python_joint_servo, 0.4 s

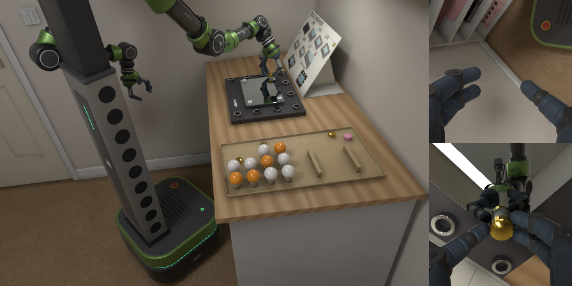R joints -10 33 55 -39 -88 -90, 662 -186 867, -1 2 -100, -20 98 2, 24, tips 0 -21 145, 12 20 146, -12 21 146. L joints -1 -51 132 0 -97 1, 164 220 842, 39 0 -92, -92 0 -39, 46, tips 0 32 145, 12 -31 147, -12 -30 147. Torso joints 692. Base. Camera -439 -1171 1594, 46 65 -61, 75 -65 -12
right.servo_j([-0.176, 0.578, 0.960, -0.682, -1.532, -1.572])
right.gripper.move(0.024)
right.move_thumb(0.000, -0.021, 0.145)
right.move_index(0.012, 0.020, 0.146)
right.move_middle(-0.012, 0.021, 0.146)
left.servo_j([-0.015, -0.897, 2.296, 0.004, -1.696, 0.014])
left.gripper.move(0.046)
left.move_thumb(0.000, 0.032, 0.145)
left.move_index(0.012, -0.031, 0.147)
left.move_middle(-0.012, -0.030, 0.147)
torso.move(0.692)
base.move(0.000, 0.000, 0.000)

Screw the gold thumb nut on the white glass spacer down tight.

right.servo_j([-0.108, 0.379, 1.276, -0.310, -1.030, -2.645])
right.gripper.move(0.028)
right.move_thumb(0.000, -0.024, 0.145)
right.move_index(0.012, 0.022, 0.147)
right.move_middle(-0.012, 0.022, 0.146)
left.servo_j([-0.016, -0.897, 2.296, 0.004, -1.697, 0.014])
left.move_thumb(0.000, 0.033, 0.146)
left.move_middle(-0.012, -0.031, 0.146)
